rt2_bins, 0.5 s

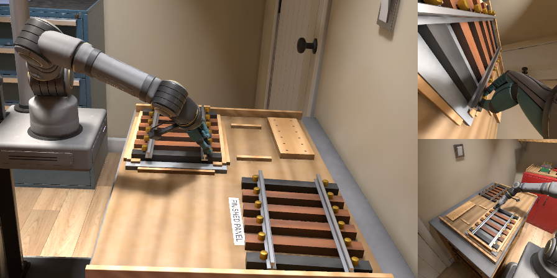R 484 -203 64, 50 -2 -86, 11 99 4, 2, tips 10 29 104, 14 49 105, 6 38 53. Base. Camera 421 -1274 578, 5 91 -41, 100 -3 6

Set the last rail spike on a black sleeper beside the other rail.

0 128 128 133 129 128 128 231 123 110 134 128 146 134 128 128 129 128 128 128
